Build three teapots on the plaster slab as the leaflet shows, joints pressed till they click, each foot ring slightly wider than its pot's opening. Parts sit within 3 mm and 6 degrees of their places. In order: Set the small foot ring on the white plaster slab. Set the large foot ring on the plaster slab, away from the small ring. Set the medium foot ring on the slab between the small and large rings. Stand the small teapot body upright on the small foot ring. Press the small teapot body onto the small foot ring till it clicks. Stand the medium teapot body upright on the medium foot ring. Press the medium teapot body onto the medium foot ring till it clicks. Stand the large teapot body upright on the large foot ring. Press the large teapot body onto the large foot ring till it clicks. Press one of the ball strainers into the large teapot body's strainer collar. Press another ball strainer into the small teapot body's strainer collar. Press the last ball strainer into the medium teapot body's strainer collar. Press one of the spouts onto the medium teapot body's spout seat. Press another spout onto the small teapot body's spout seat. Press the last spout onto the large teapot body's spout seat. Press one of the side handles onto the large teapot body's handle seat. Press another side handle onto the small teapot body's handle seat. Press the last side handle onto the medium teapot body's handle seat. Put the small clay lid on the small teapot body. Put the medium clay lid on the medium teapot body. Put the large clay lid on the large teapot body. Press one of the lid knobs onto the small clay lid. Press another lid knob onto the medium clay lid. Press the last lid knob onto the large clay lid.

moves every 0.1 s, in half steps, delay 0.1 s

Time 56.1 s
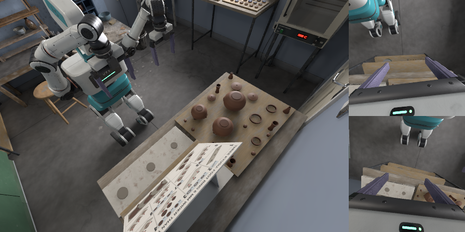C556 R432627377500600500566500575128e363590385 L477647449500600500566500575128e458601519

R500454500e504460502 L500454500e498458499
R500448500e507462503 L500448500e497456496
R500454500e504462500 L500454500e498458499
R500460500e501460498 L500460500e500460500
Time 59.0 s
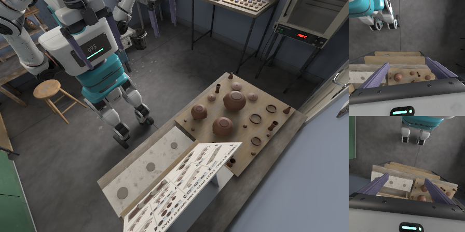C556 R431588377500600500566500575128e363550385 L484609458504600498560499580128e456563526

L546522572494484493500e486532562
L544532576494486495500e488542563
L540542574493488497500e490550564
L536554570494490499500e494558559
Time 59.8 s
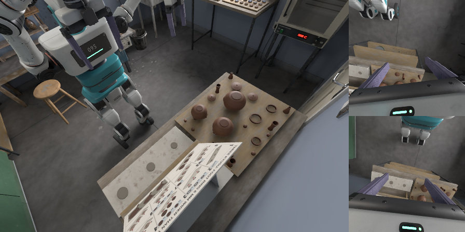C556 R431588377500600500566500575128e363550385 L499628485509599488547507588128e453586552

L506584487495514502500e521580512
L497582468495518502500e526580501
L492574452495522497500e531576490
L487564439495526496500e533568480
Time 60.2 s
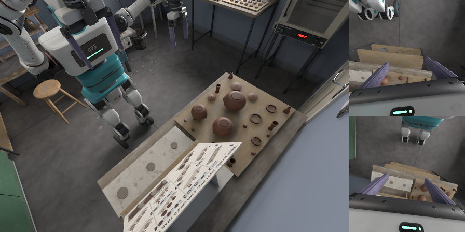C556 R432588377500600500566500575128e363550385 L500648481506598480557513581128e457604555

L483556428496528494500e535560472
Re498500499 L479546422495530491500e537550464
L477534421495530491500e538536460
L478522424496530489500e535526459
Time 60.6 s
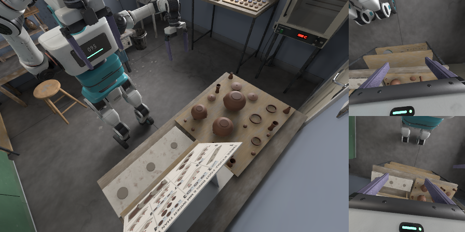C556 R432588377500600500566500575128e363550385 L496659465507597476574511566128e465617549

L476518429499528488500e532522460
L476512438499526488500e528516460
L479506446499522488500e522508466
L481504456498518490500e516502475
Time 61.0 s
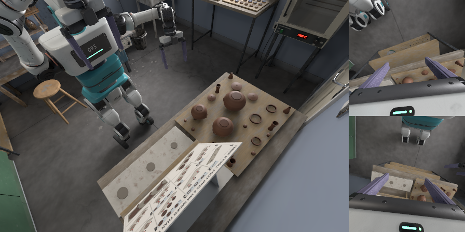C556 R432588377500600500566500575128e363551385 L491663451510596473587505549128e472623539

L485502466499516493500e513502477
L490500478498512495500e508502482
L493500488499506497500e504500491
hold
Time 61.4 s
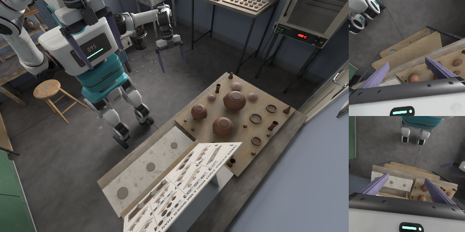C556 R432588377500600500566500575128e363550385 L488663444512595472592500540128e476623534

L501500498
hold
L500500500
hold
B506500504
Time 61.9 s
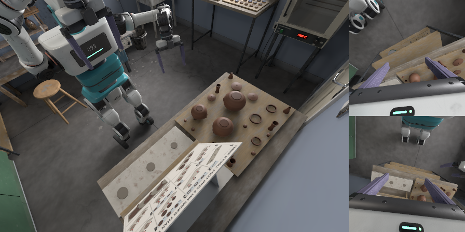C556 R432588377500600500566500575128e363550385 L488663444512595472592500540128e476623534

B518500512
B531501521
R508504497 L505504498 B542501528
B551501534
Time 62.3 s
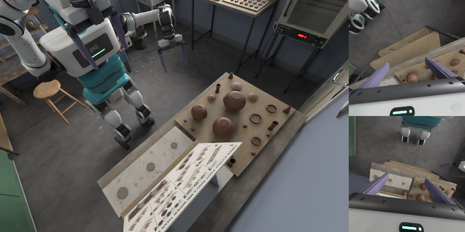C556 R436587376501600500564500576128e370550381 L492663444513595472591500542128e479623533

B557502539
B562503542
L502502501 B564503543
B562502542
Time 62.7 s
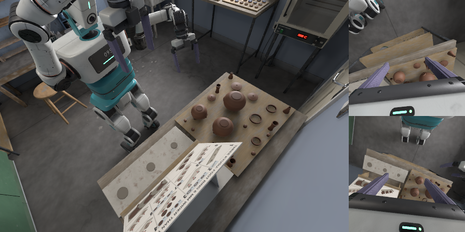C556 R468588370500600500555500584128e399550367 L514663444516595474585500553128e488623532

B558502540
B553502536
B545501530
B534501523
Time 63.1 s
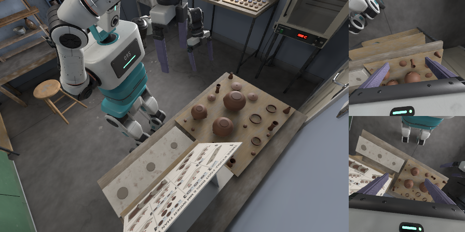C556 R499588368500600500544500590128e430550357 L535663447519595476578500563128e499623531

B522501515
B510500507
R496498500 L498498499 B501500497
B499500486
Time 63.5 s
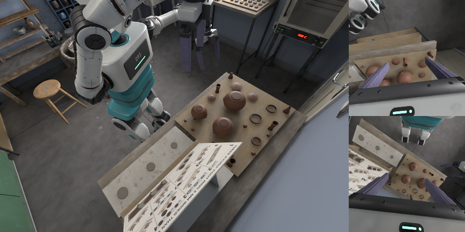C556 R512588368500600500539500592128e444550354 L544663449520595477574501567128e504623531

B499500474
B500500464
L501500498 B501500454
R498500499 B501500445
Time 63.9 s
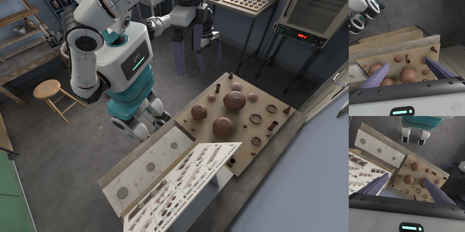C556 R507588362500600500546500589128e438550352 L545663440519595475579500561128e511623524

R499500497 L499500497 B500500437
L499500497 B500500431
B500500426
B500500423
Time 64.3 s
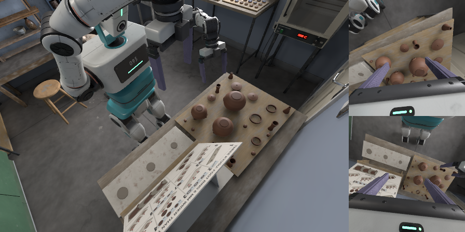C556 R494588345500600500561500579128e424550349 L546663415514595472589500545128e528623505

R498500499 B500500422
B500500423
B500500425
B500500429
